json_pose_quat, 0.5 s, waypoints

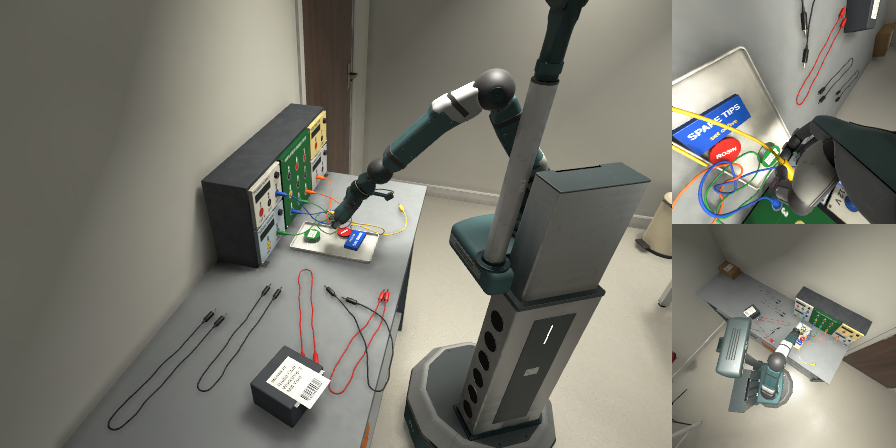R 290 521 102, 72 22 -65, -59 69 -42, 1, tips 17 34 106, 20 55 109, 7 45 63. Base. Camera -783 765 857, 79 -18 -58, -22 -97 0
{"arm": {"position": [0.290, 0.521, 0.102], "rotation": [0.412, -0.391, 0.821, -0.060], "gripper": 0.001, "thumb": [0.017, 0.034, 0.106], "index": [0.020, 0.055, 0.109], "middle": [0.007, 0.045, 0.063]}, "base": [0.000, 0.000, 0.000]}

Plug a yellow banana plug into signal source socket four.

{"arm": {"position": [0.224, 0.637, 0.070], "rotation": [0.424, -0.519, 0.740, -0.054], "gripper": 0.000, "thumb": [0.019, 0.044, 0.101], "index": [0.021, 0.042, 0.101]}}
